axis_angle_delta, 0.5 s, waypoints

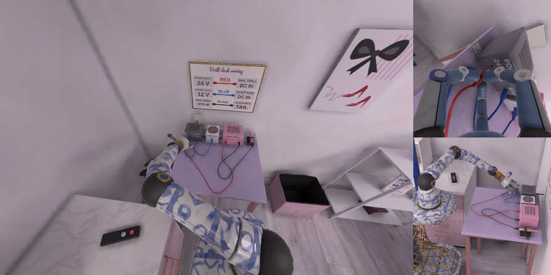R 667 338 36, 80 -7 -60, 23 -88 41, 10, tips 0 -14 132, 10 5 132, -11 7 132. Base. Head 4 46. Camera 21 156 743, 70 4 -72, 6 -100 0

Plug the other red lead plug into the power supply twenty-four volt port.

position: 0.9 -0.1 0.1; gripper: 0.0; thumb: 0.0 0.6 -0.4; index: 0.1 0.0 0.0; middle: 0.6 -0.7 -0.6
base: 0.0 0.0 0.0
